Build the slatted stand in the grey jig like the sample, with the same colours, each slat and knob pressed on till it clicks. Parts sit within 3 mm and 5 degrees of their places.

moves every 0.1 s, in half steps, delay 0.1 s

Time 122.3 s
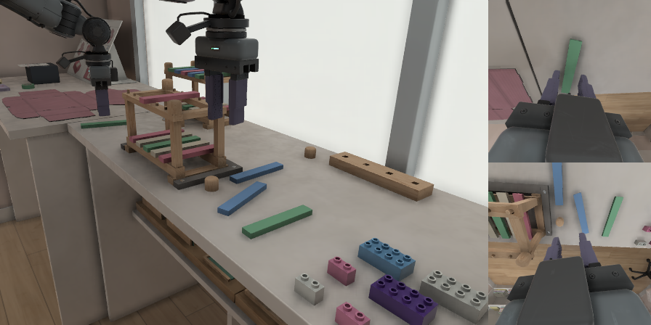C521 R494544411500600501581501441038e432471352 L401565519500600500539500408038e355471454

R538596472499486498500
R521586483499492498500
R506568493
R500542496500500500500
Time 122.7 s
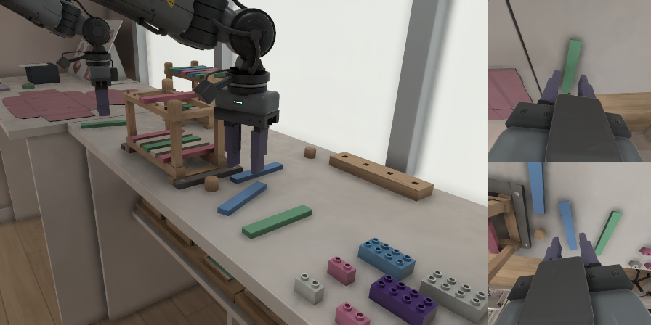C521 R500562408500600500585500447038e428472366 L401565519500600500539500408038e355471454

R499520498
R497508499
hold
hold
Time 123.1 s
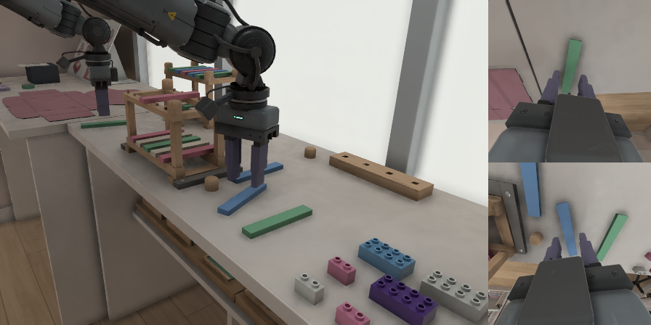C521 R499565407500600500584500447038e428472368 L401565519500600500539500408038e355471454

hold
R498524501
R496544502
R497540503
R500526500
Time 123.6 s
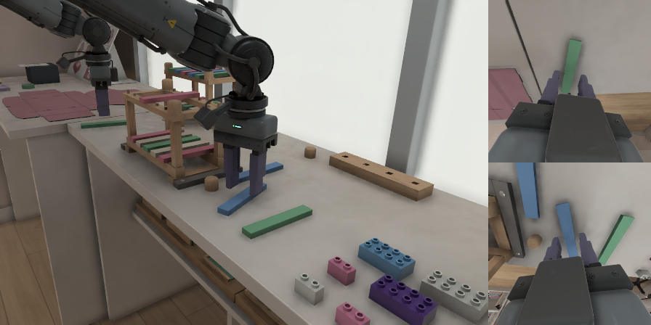C521 R499571408500600500584500446038e430473370 L401565519500600500539500408038e355471454

R499514498
hold
hold
R500500500500500500462
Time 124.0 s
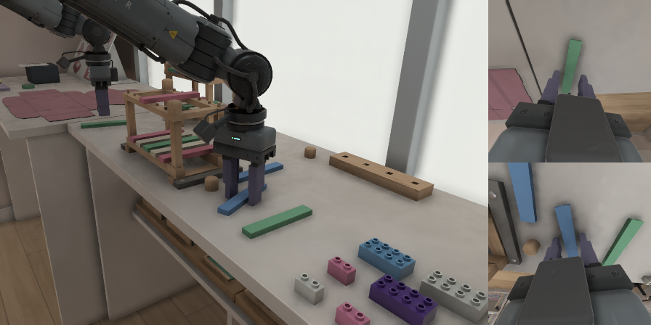C521 R499573408500600500584500446038e430473371 L401565519500600500539500408038e355471454

hold
hold
hold
hold
hold
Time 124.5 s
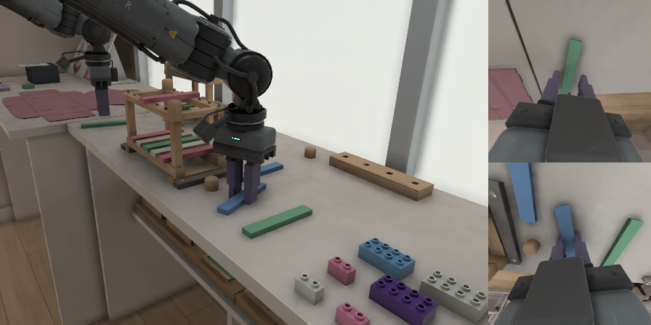C521 R499573408500600500584500446021e430473371 L401565519500600500539500408038e355471454

R500494500
R501472502
R499446503
R492422507
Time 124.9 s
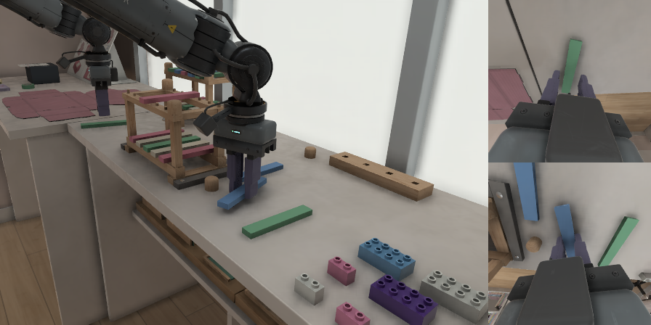C521 R499567408500600500584500446021e428473368 L401565519500600500539500408038e355471454

R487408516500504500500
R479404528500510500500
R470404538500514500500
R462410546500516500500
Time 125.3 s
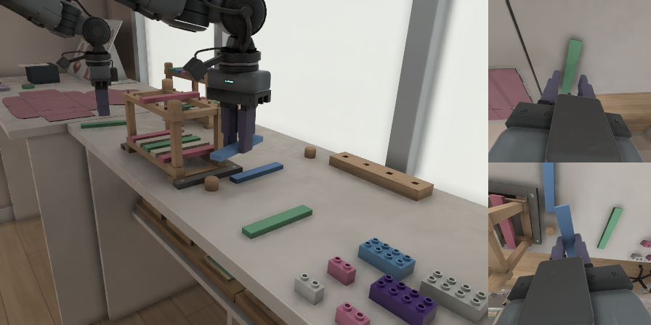C521 R493544415501600500580499440021e433472353 L401565519500600500539500408038e355471454

R458416552501518502500
R451430559501518502500
R443444566499518503500
R439462572499518503500
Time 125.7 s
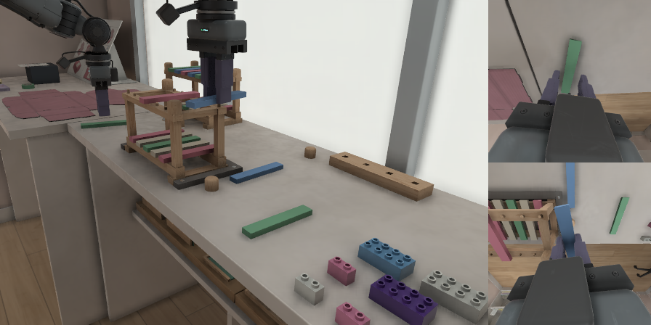C521 R483530426501600500572499431021e463473343 L401565519500600500539500408038e355471454

R435480578501518502500
R432496582501518502500
R437508578501516502500
R457526554500510500500
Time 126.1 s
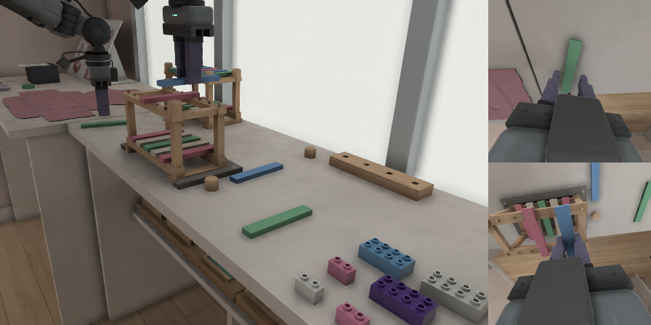C521 R469529443500600500563500422021e473476357 L401565519500600500539500408038e355471454

R476540527500506500500
R491536510
R499524503
R503512501
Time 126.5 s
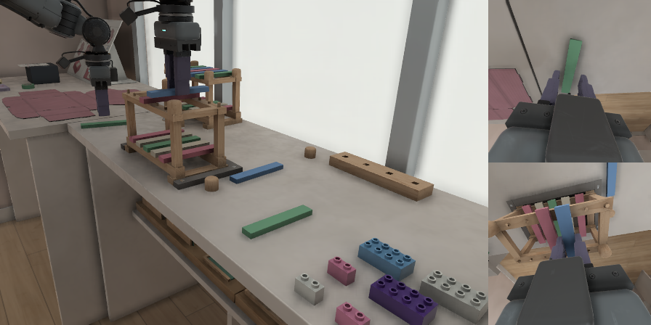C521 R466536447500600500561500420021e467478361 L401565519500600500539500408038e355471454

hold
hold
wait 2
R499504498
R498508496
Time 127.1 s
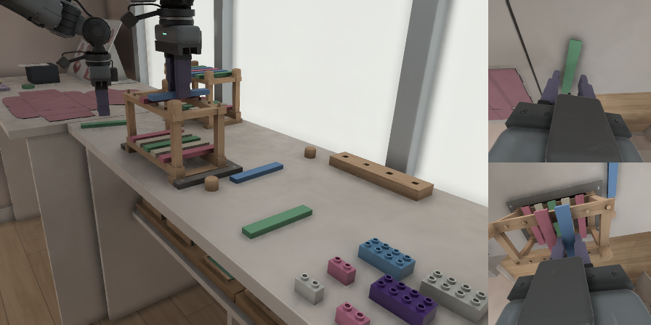C521 R466537447500600500561500421021e466478361 L401565519500600500539500408038e355471454

R497508497
R500508500
R501512502
R500512500
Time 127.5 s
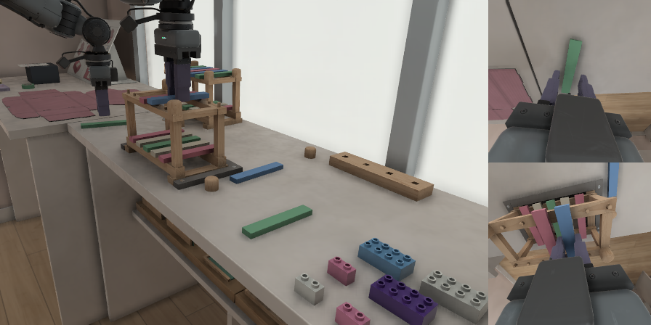C521 R466539447500600500561500421021e464478361 L401565519500600500539500408038e355471454

R499512498
R501516497
R499516498
hold
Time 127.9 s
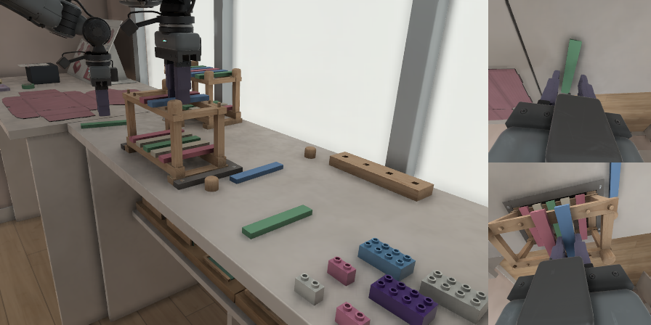C521 R466539447500600500561500421021e462478361 L401565519500600500539500408038e355471454

hold
R499508498
R499502498500500500510
R499502498500500500507
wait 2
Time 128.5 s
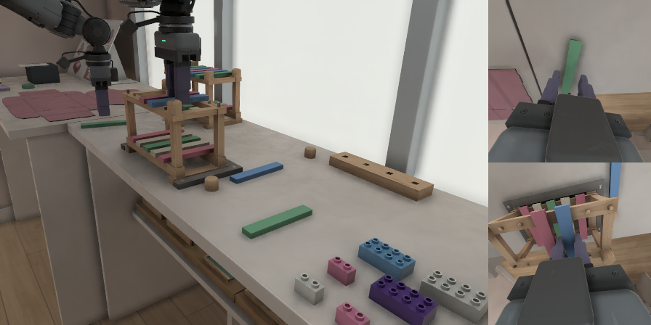C521 R466539447500600500561500421022e463478361 L401565519500600500539500408038e355471454

hold
hold
R503496501
R507476501
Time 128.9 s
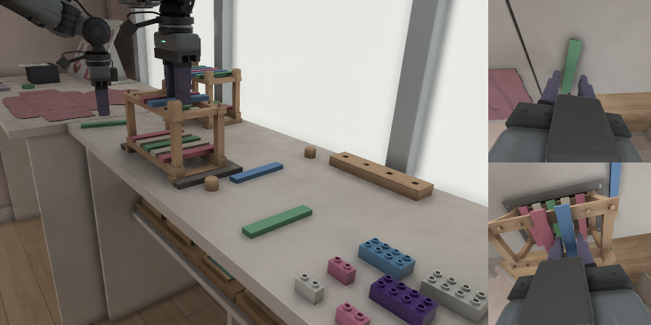C521 R466540447500600500561500421028e463478361 L401565519500600500539500408038e355471454

R517456504
R546458512501500497500e540498514
R575472519501500497516e524502521
R590494524501500497500e493506526
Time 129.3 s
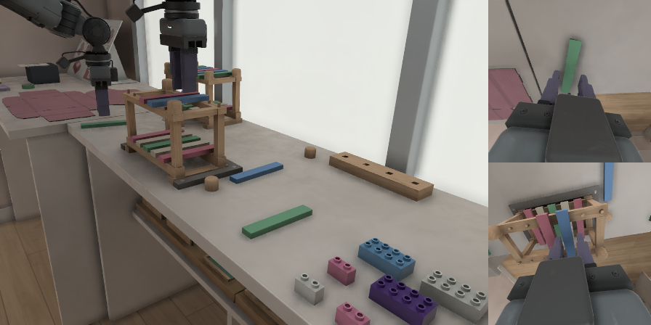C521 R476531449501600501561500421028e470478363 L401565519500600500539500408038e355471454

R592514523501500497500e474506532
R591530521503500497500e465506542
R589540522503500497500e464506549
R586546521502500495500e469504556
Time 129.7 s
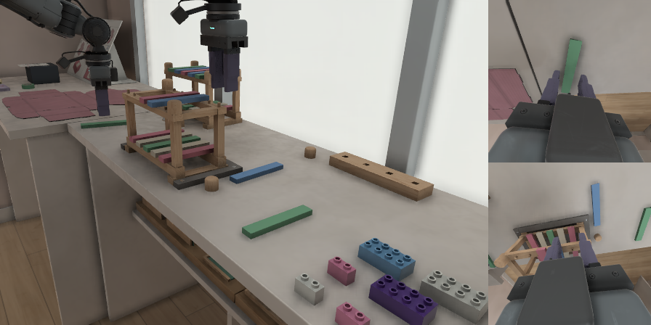C521 R493536453502600502561500421044e463479372 L401565519500600500539500408038e355471454

R586546521502500495500e477500561
R589546522502500495500
R589546522503500497500
R587546523503500497500
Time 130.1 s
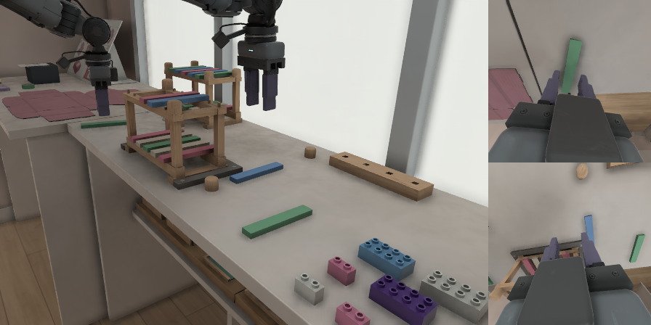C521 R513546458505600504561500421044e461478387 L401565519500600500539500408038e355471454

R586546521502500495500
R586546521502500495500
R582546521502500495500
R559544517503500497500
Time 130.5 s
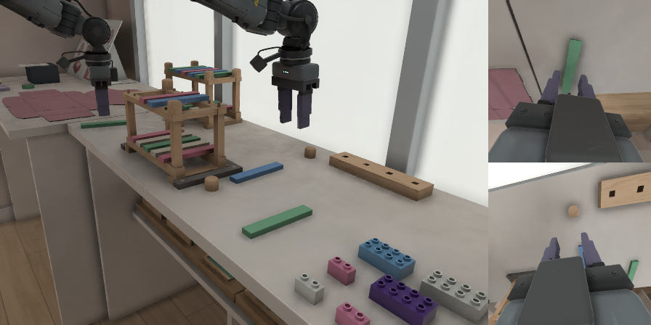C521 R531556462507600505561500421044e469475400 L401565519500600500539500408038e355471454

R532542509
R510530503
R503516501
R500508500
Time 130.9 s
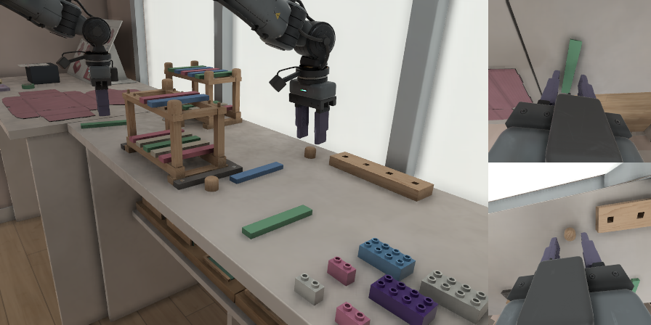C521 R538564464508600506561500420044e474473405 L401565519500600500539500408038e355471454

hold
hold
hold
R502522499
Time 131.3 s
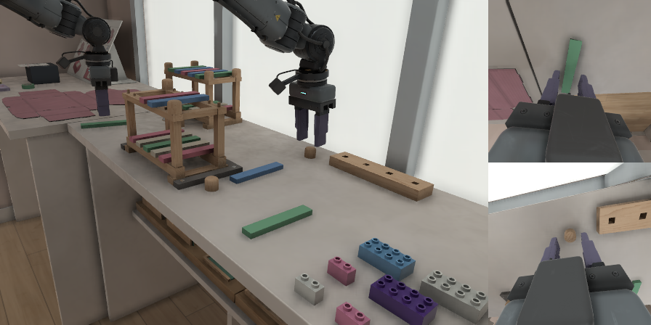C521 R537565464508599506561500420044e474473405 L401565519500600500539500408038e355471454

R500540500
R500536500
R500524500
R499512498
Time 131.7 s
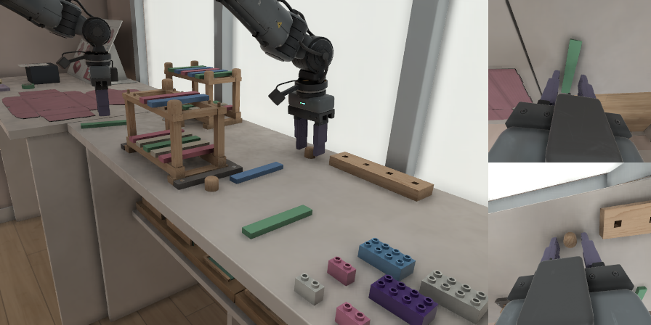C521 R537572464508600506561500420044e477471408 L401565519500600500539500408038e355471454

hold
hold
R500500500500500500460
R501500502500500500460
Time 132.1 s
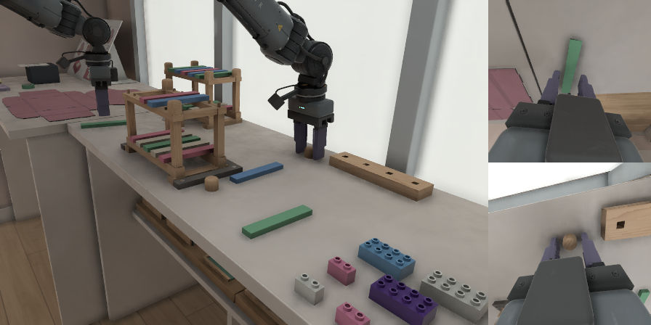C521 R537572464508599506561500420044e477471408 L401565519500600500539500408038e355471454

R501500502500500500460
R500500500
hold
R499500498500500500467
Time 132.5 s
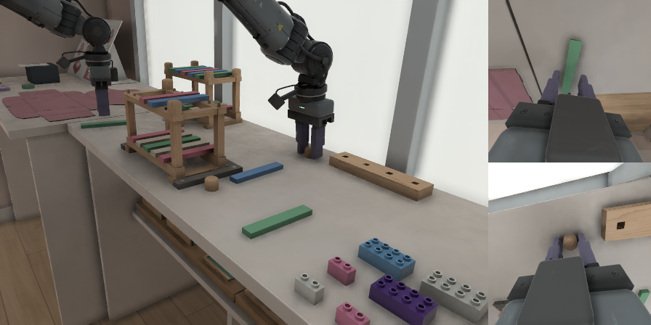C521 R537572464508599506561500420025e478471408 L401565519500600500539500408038e355471454

R500500500
hold
R500496500
R497472499
R491446495
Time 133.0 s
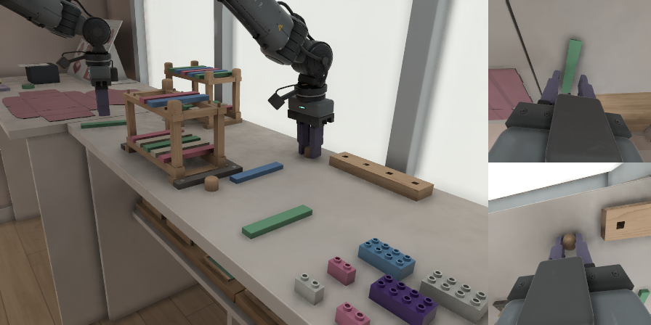C521 R537571464508599506561500420025e476472406 L401565519500600500539500408038e355471454

R475426486
R456418477
R436422470500500500500
R423432464
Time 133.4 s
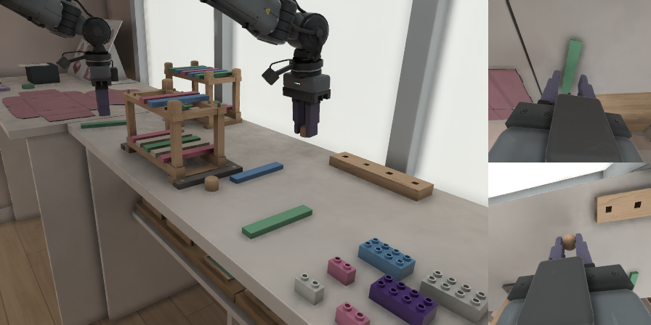C521 R530555460508599507561500420025e464477394 L401565519500600500539500408038e355471454

R418438462
R416440463
R415444461
R412450458
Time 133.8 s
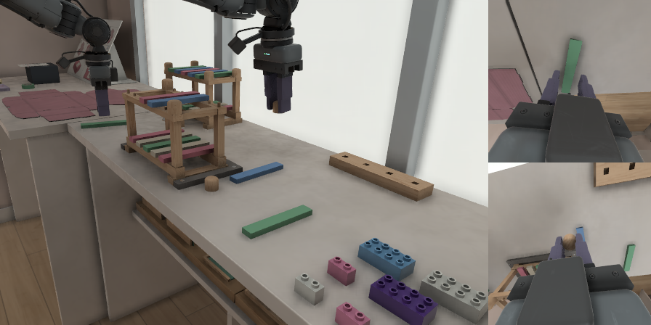C521 R512541452509599507561500421025e459479374 L401565519500600500539500408038e355471454

R406462456
R406474456
R420486462
R440496470
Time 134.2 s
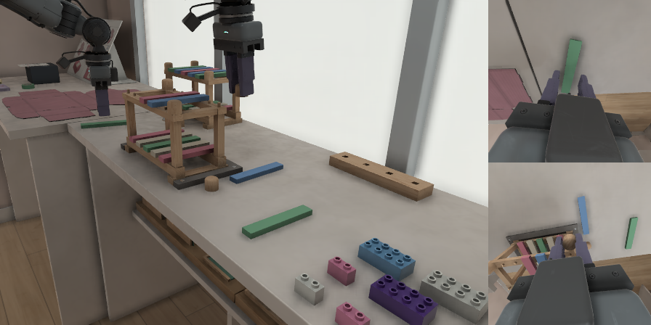C521 R493533443509599506561500421025e464477356 L401565519500600500539500408038e355471454

R467508483
R489514494
R498512501
hold
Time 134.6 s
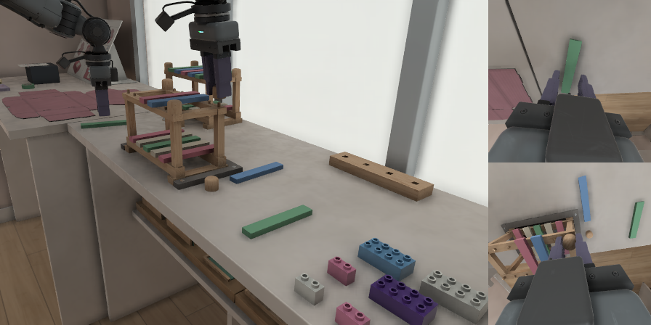C521 R486535440508599506561500420025e462476354 L401565519500600500539500408038e355471454

hold
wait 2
R500502500
R502506499
R500510500
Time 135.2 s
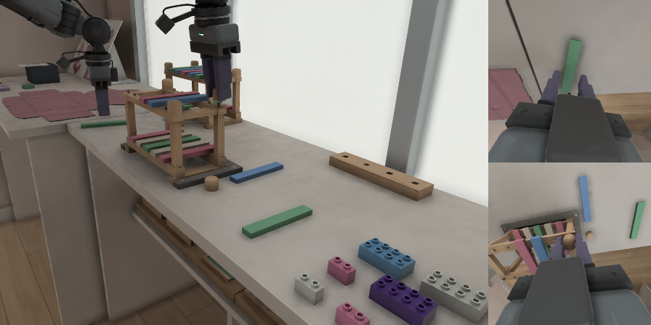C521 R487535440508599506561500420025e462476354 L401565519500600500539500408038e355471454

R500510500
R500514500
R499518498
R500514500
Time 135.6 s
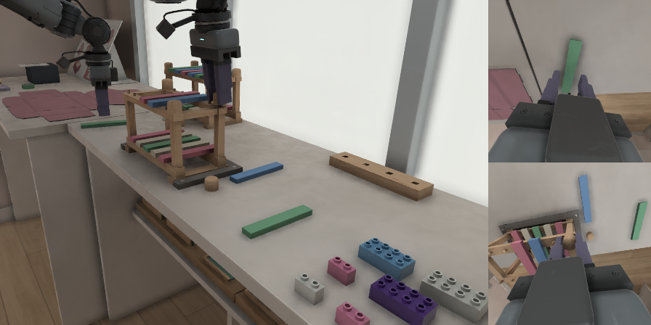C521 R487538440508599506561500421025e458476355 L401565519500600500539500408038e355471454

R499514498
R498516496
hold
hold
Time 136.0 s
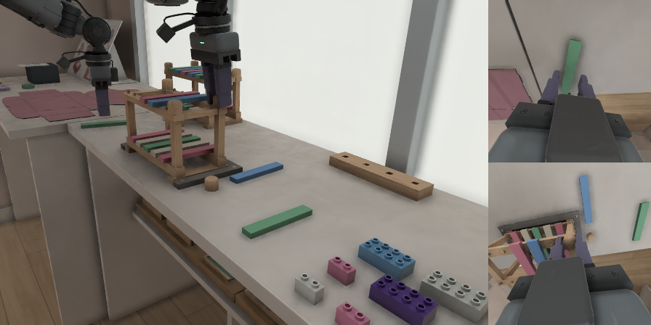C521 R487538440508599507561500420025e457476355 L401565519500600500539500408038e355471455

hold
R499508498
R498502496498500501510
R499502498500500500507
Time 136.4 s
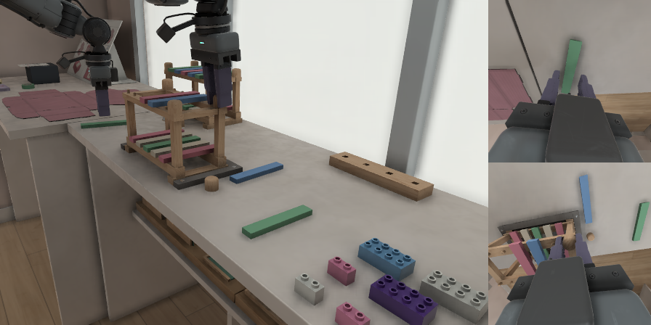C521 R487538440508599507561500421025e457476355 L401565520500600500539500408038e355471454

R499502498500500500500
hold
R500496500
R501474502
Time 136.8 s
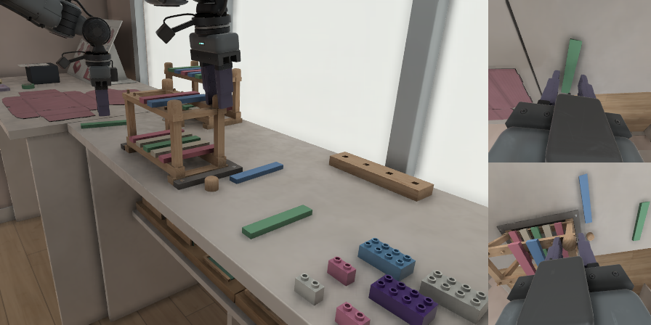C521 R487539440508599507561500420032e457476354 L401565519500600500539500408038e355471454

R502450499
R509432485
R513426473498500501500
R510452481e532488478
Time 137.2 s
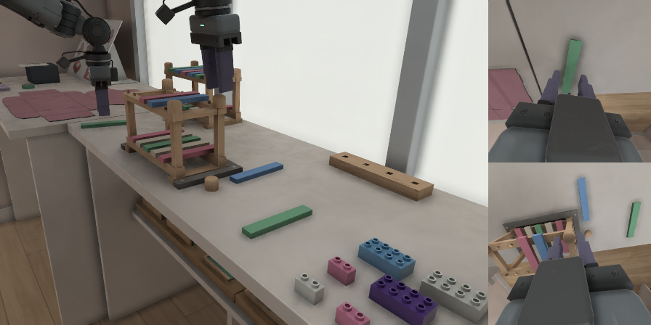C521 R488525437508599506561500421032e473474349 L401565519500600500539500408038e355471454

Re482498488
Re459504491
R498500501e460502492
Re461502494
